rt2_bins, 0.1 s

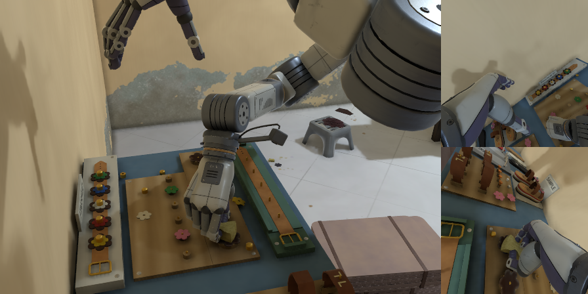R 528 25 14, 0 0 -100, 43 90 0, 5, tips 18 31 107, 18 58 109, 7 43 72, -9 40 64, -21 39 58. L 611 27 355, 0 0 -100, -100 0 0, 96, tips 15 12 123, 21 -106 124, 4 -106 125, -13 -107 122, -28 -104 102. Base. Camera 608 659 546, -12 -87 -48, -99 14 -1

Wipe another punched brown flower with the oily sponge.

0 129 131 127 128 128 128 250 128 128 128 128 128 128 128 128 128 128 128 128 128 128 128 128 128 128 128 128 128 0 128 128 128 128 128 128 128 128 128 128 128 128 128 128 128 128 128 128
